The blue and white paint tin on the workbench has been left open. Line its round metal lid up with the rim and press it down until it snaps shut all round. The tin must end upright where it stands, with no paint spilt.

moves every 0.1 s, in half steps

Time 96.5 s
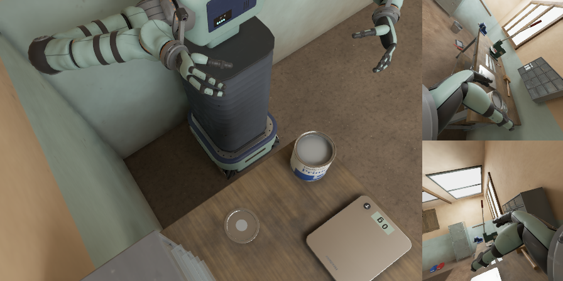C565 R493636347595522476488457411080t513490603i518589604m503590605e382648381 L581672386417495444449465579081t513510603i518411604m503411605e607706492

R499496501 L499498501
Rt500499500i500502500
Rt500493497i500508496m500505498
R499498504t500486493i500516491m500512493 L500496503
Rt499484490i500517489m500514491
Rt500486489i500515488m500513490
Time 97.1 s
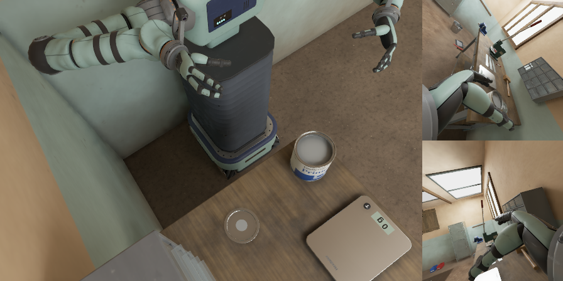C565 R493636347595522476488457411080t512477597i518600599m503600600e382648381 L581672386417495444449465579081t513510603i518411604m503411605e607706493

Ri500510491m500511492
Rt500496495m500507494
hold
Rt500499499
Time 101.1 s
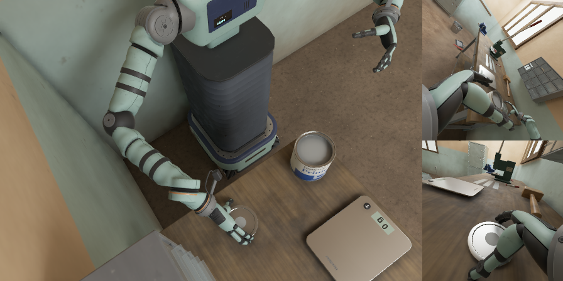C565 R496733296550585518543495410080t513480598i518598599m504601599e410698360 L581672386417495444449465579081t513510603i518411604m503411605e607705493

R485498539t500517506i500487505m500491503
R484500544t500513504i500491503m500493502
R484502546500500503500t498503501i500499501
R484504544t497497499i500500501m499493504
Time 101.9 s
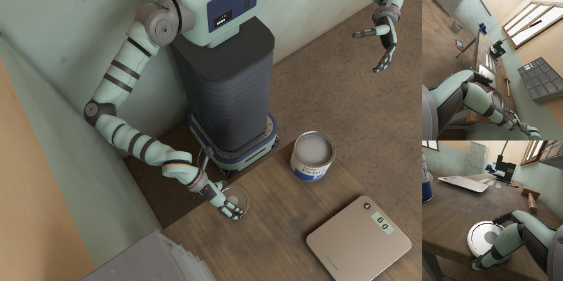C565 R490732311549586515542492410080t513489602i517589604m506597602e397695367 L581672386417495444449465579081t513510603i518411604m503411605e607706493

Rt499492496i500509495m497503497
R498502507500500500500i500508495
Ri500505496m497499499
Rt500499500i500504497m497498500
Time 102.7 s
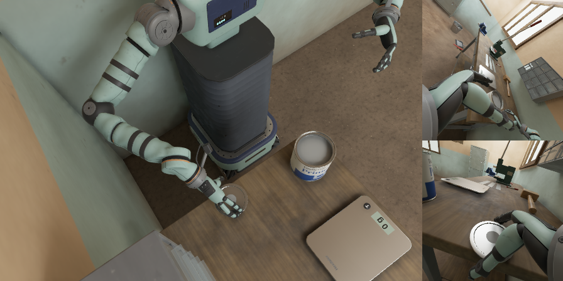C565 R490733312549586513543490410080t512480599i517595602m502599599e396695368 L581672386417495444449465579081t513510603i518411604m503411605e607705493

R507494485i500503497
R507498487499500499500i500503497m501500501
R503502494i500503497
R500502500i500503497m502500500
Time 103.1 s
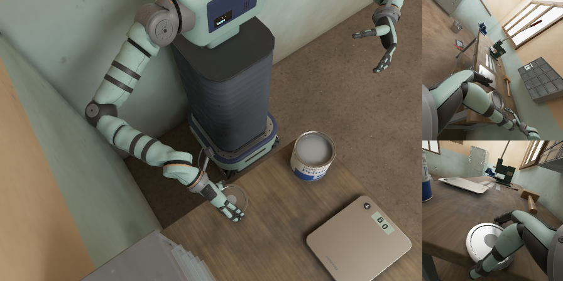C565 R491733310550586513543489410080t512480599i517595602m503599600e398696367 L581672386417495444449465579081t513510603i518411604m503411605e607705493

R499502504i501503497m501500500
R497500508i501503497
R496498513i500503497
R496498515i500503497
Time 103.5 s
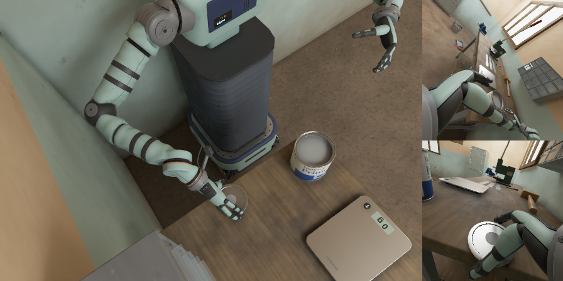C565 R490734311550586513543489410080t512480599i518595602m504600599e397696367 L581672386417495444449465579081t513510603i518411604m503411605e607705493

R496498515i500503497
R496498510i500503497m500498501
Ri500503497
Ri500503497m499497501
R500498503i500503497
Rt500503501i500498501m499496502
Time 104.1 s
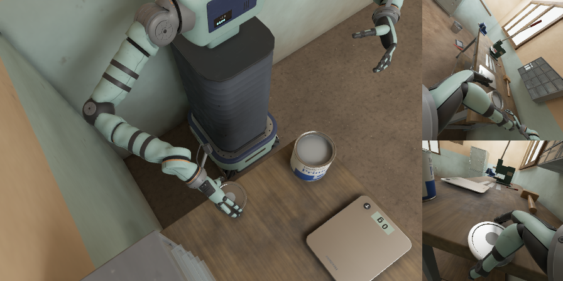C565 R490733313550586513542489410080t513480599i517595602m504600600e396696368 L581672386417495444449465579081t513510603i518411604m503411605e607705493

R499496501t500509504i501492503m500491505
R497496500t500511505m500487505
R496496499t500502501m500498500
R496496499t500503501i500496502m499499499
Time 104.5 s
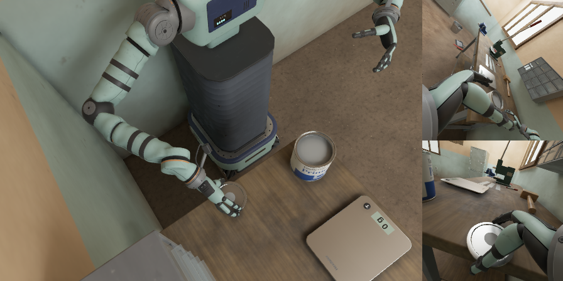C565 R489733312550586513543489410080t513485601i518587605m504597602e395695368 L581672386417495444449465579081t513510603i518411604m503411605e607705493

hold
Rt500507502i499494502m499494502
hold
hold
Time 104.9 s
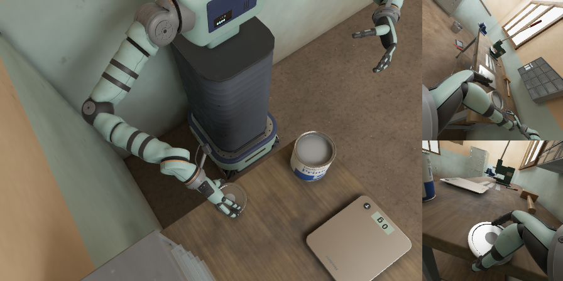C565 R489733312550586513543489410080t513489602i517582606m504596602e395695368 L581672386417495444449465579081t513510603i518411604m503411605e607705493

Rt500505501
Ri500499500
hold
hold
R499496501
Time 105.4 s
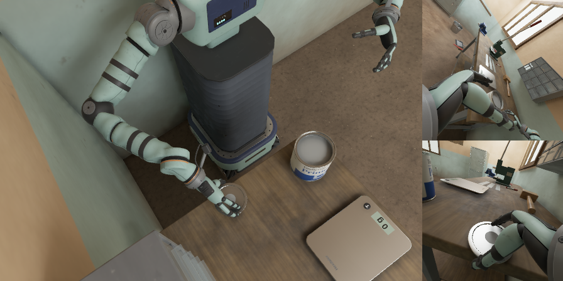C565 R489733312550586512543488410080t513491603i517581606m504596602e395695368 L581672386417495444449465579081t513510603i518411604m503411605e607705493

R499494501
R499490501
R499488501
R500484503t499501500m501495501
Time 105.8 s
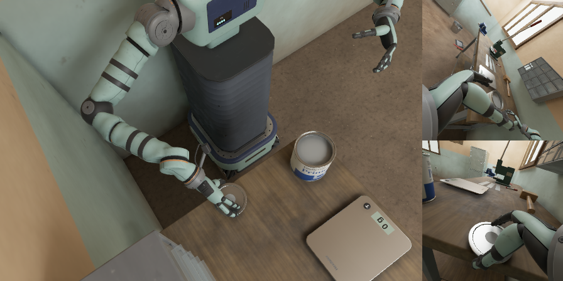C565 R489732312550586513543489410080t513491603i517581607m503596602e395694368 L581672386417495444449465579081t513510603i518411604m503411605e607705493

R500482503
hold
Rt499502501
R499496501
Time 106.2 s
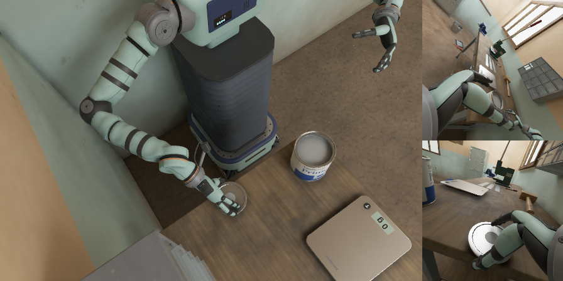C565 R489730312550586513542489410080t513490603i517581607m504595602e395693368 L581672386417495444449465579081t513510603i518411604m503411605e607705493

Rm500496501
R500496503m500497501
Rt500504501i500499500
R507480504t500506502i500495499m500492503
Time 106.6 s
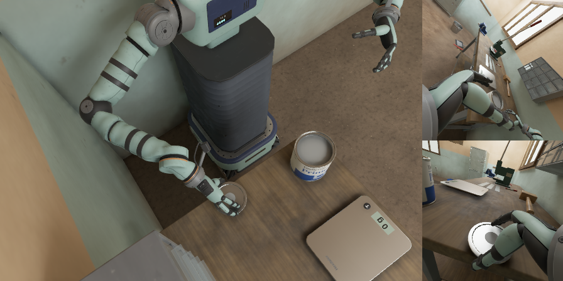C565 R489729312550586513542489410080t513490603i517580607m504595602e395693368 L581672386417495444449465579081t513510603i518411604m503411605e607705493

R520450509500498500500i500496499
R531428515500496500500t500505502i500499499
R538420519500496500500t500504502m500494502
R546418522500494500500i500502500
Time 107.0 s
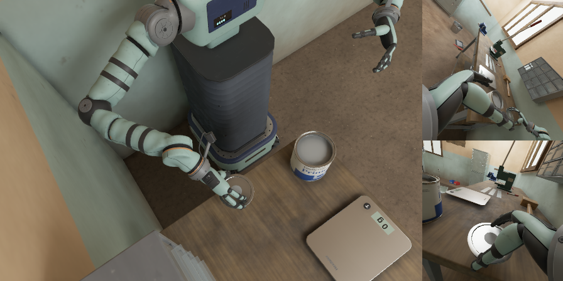C565 R495716315549586514544489411080t513489603i517577606m504594604e397687364 L581672386417495444449465579081t513510603i518411604m503411605e607705493

R549420522500494500500t499508502i500499500m500493501
R553424523501494499500t499509502
R559432526t499507502
R567442529499496499500t499505501i500501500
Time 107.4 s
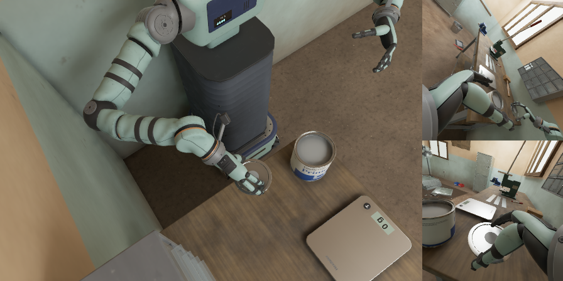C565 R507701320549586517548490413080t513491604i517576606m504595604e406682357 L581672386417495444449465579081t513510603i518411604m503411605e607705493

R576454532499494499500t499504501m500493501
R582466535500494500500t499506501
R583478537500494500500t500505501
R583488537t500504501i500501500
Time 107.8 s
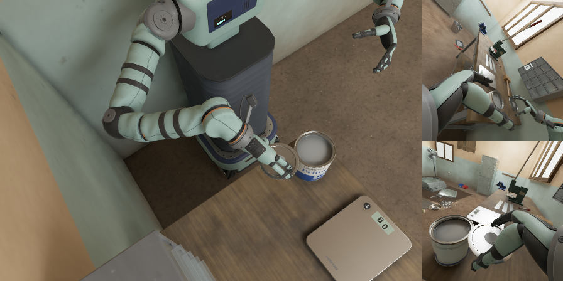C565 R525694327548586518551490415080t513490603i517577606m503595604e422682350 L581672386417495444449465579081t513510603i518411604m503411605e607705493

R584494538499496499500
R579498535499494499500t499503501i500501500
R569500531m500495502
R546498522501498499500i500501500
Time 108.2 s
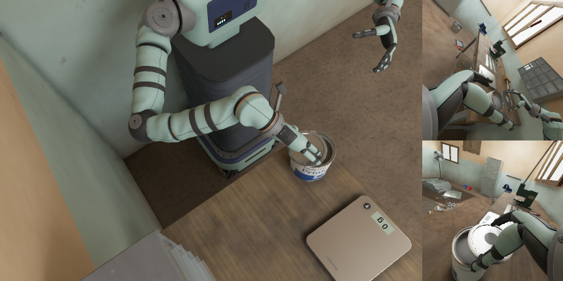C565 R542694334547586519554489417080t512489603i517578606m503594604e438684348 L581672386417495444449465579081t513510603i518411604m503411605e607705493

R518498510t500504501m500495501
Rt500503501
R496496501
hold
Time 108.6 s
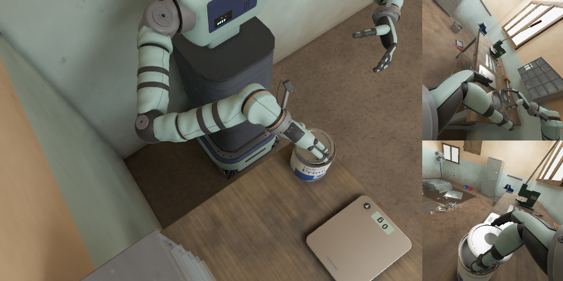C565 R545694335547586520554490417080t512488603i517579606m503594604e441684347 L581672387417495444449465579081t513510603i518411604m503411605e607705493

R501504504499500499500
R507516510497500497500t500509503i500498500
R510524513t500511503i500496500m500495501
R505528511499500499500t500511503
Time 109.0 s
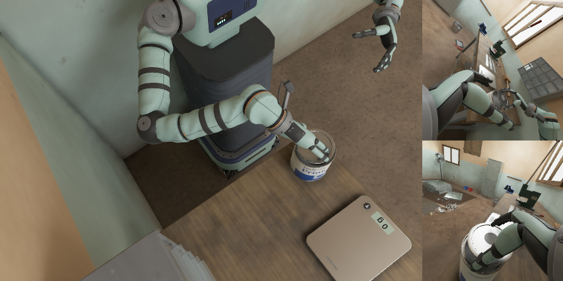C565 R547697337548585519554488417080t513490603i517577606m503595604e441687348 L581672386417495444449465579081t513510603i518411604m503411605e607705493

R503526509t500509502m501492501
R500516506499500499500t499507502
R499506501t499504501i500501500m501492501
Rt499504501i500502500m500493502
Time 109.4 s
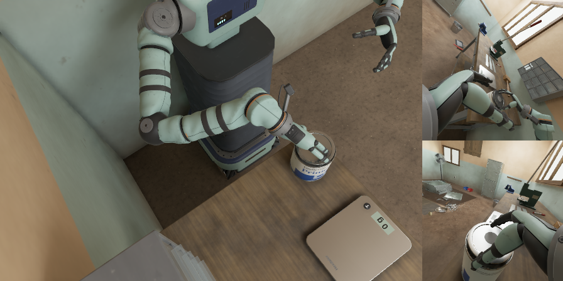C565 R547701338549585519554487417080t513490604i517575606m504595604e441690349 L581672386417495444449465579081t513510603i518411604m503411605e607705493

hold
Rt499507502i501500500m500492502
Rt499508502i500499500
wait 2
R496494504t499506501i500501500m501493501
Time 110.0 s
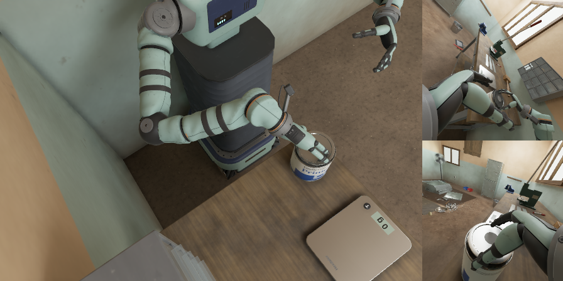C565 R547701337549585519554487417080t513491604i517576606m503595604e441690349 L581672386417495444449465579081t513510603i518411604m503411605e607705493

hold
Rt500505501m500493501
Rt500504501i500501500
Rt500503501i500502500
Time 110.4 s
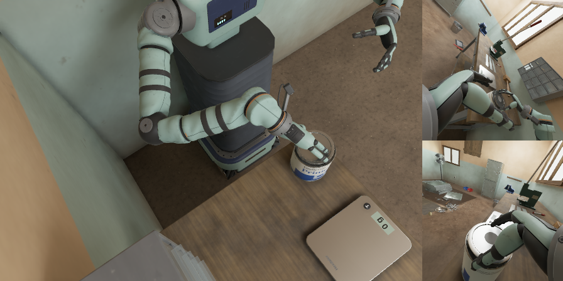C565 R547701338549585519554487417080t513490603i518577606m504595604e441690349 L581672386417495444449465579081t513510603i518411604m503411605e607705493

Rt500503501i500501500m500495501
Rt500502501m500499501
Rt500501500i500499500m500501500
Rt500499500i500501500m500502499
Ri500502500m500502498
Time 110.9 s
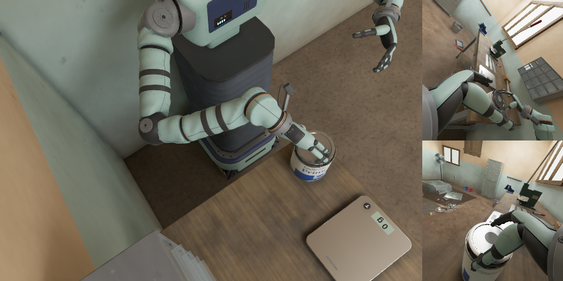C565 R547701338549585519554487417080t513490603i518578606m503596604e441690349 L581672386417495444449465579081t513510603i518411604m503411605e607705493

Rt500497499i500503500m500503498
Rt500495497i500512497m500506495
Rt500490495i500518494m500509493
Rt500493496i500515494m500506495
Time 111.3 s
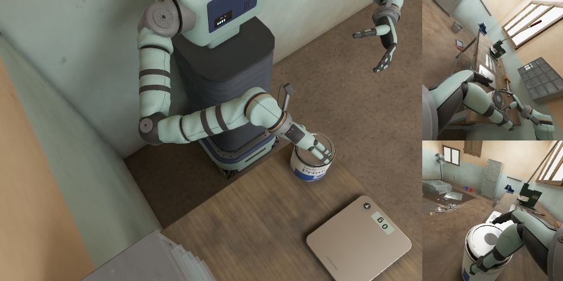C565 R547701338549585519554487417080t513484601i518590603m503602599e441690349 L581672386417495444449465579081t513510603i518411604m503411605e607705493

Rm500501499
Rm500497501
R497496500m500495503
R497492500m500495503
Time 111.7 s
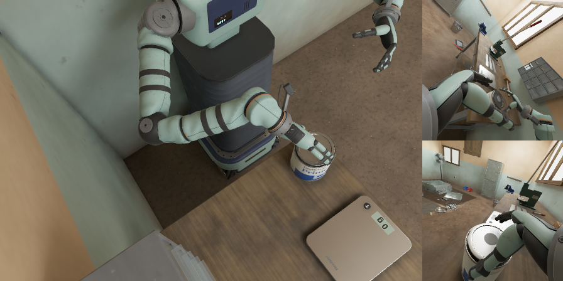C565 R547701338549585519554487417080t513480598i518598599m503603598e441690349 L581672386417495444449465579081t513510603i518411604m503411605e607705493

R499486501m500497502
R499482501
R499484501490504507500
R499486501480508514500
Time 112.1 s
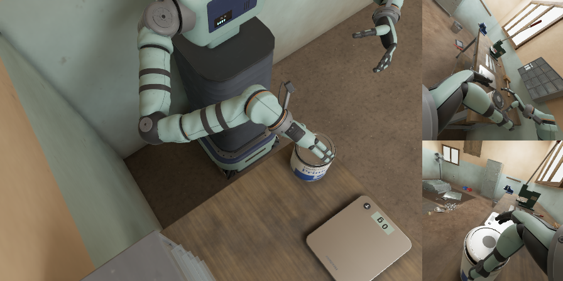C565 R547699337547587515553486417080t513480598i518598599m503599600e442688348 L581672386417495444449465579081t513510603i518411604m503411605e607705493

R500488503476510518500
R501488501473512518500
R501488501474512517500
R499488501474512517500
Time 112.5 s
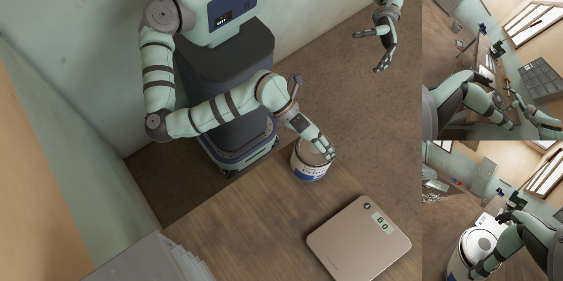C565 R547697337536593495549476416080t513480598i518598599m503599600e448683347 L581672387417495444449465579081t513510603i518411604m503411605e607705493

R500490500474512517500
R500490500476512518500
R499492501484508513500
hold
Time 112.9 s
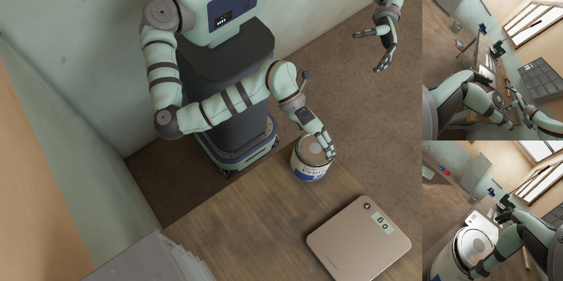C565 R547695336524594476545468417080t513480598i518598599m503599600e455680347 L581672387417495444449465579081t513510603i518411604m503411605e607705493

hold
hold
hold
hold
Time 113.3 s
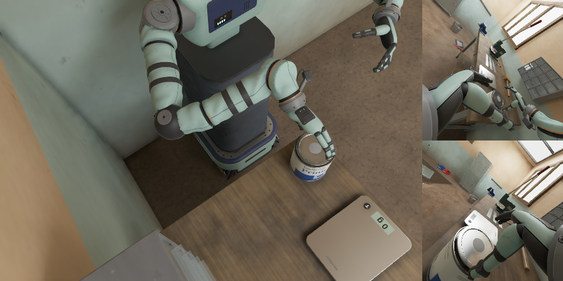C565 R547695336524594476545468417080t513480598i518598599m503599600e455680347 L581672386417495444449465579081t513510603i518411604m503411605e607705493

Rt512508503i501504498m500501500
Rt538531502i502510494m500509498
Rt552558490i503515490m500518495
Rt538577472i504517487m500524489
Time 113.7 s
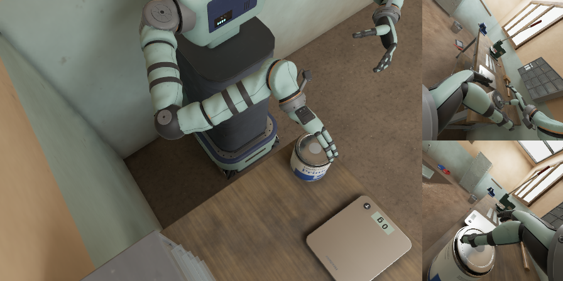C565 R547695336524594476545468417080t560519597i520610592m503613597e455680347 L581672387417495444449465579081t513510603i518411604m503411605e607705493

Rt501580461i503511490m500520488
Rt484554471
Rt484523488i500502497
Rt490504501i498496503m500496503
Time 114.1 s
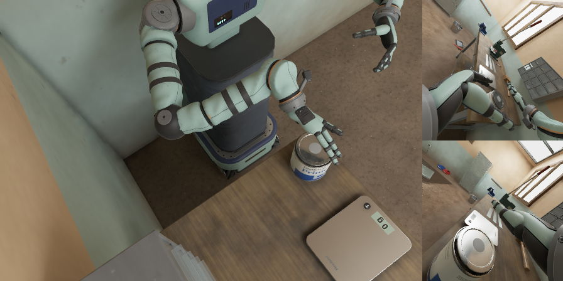C565 R547695336524594476545468417026t554583563i522616586m503628587e455680347 L581672387417495444449465579081t513510603i518411604m503411605e607705493

Rt494491509i493473517m500468518
Rt489479512i492445521m500427509
Rt480468508i495438512m501420478
Rt471463496i499453501m502445461
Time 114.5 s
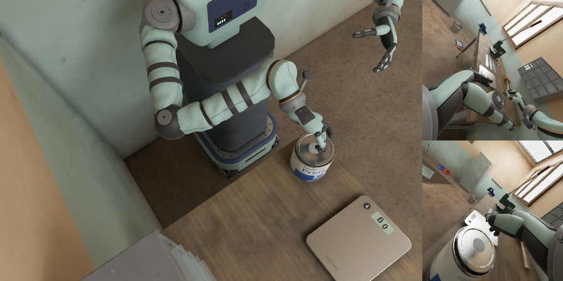C565 R547695336524594476545468417000t536559575i513557608m504546587e455680347 L581672387417495444449465579081t513510603i518411604m503411605e607705493

Rt479474493
Rt487484496
Rt495495498i501496499m500498494
R499498501t498498499i500499500m500499496
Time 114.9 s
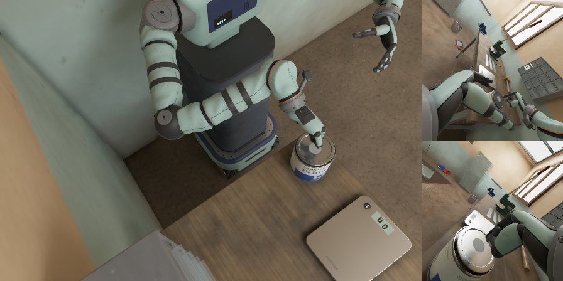C565 R547696336524594476545468417000t520539569i514542605m505536564e455680347 L581672387417495444449465579081t513510603i518411604m503411605e607705493

R497512500499500499500t499499499i500498500
R499528499t499499499
R497530500t498499499
R499524501
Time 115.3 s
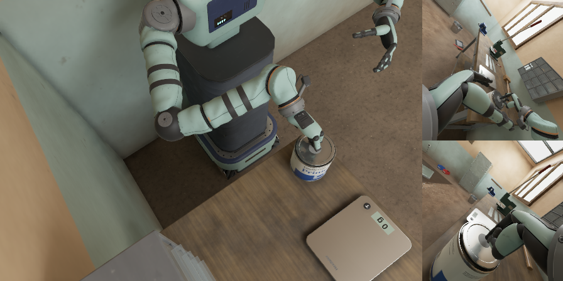C565 R547700335524594476545467417000t519538568i514540604m505536563e454683348 L581672387417495444449465579081t513510603i518411604m503411605e607705493

R499518501
R497512503
R499518501i500501500
R500524497i500498500
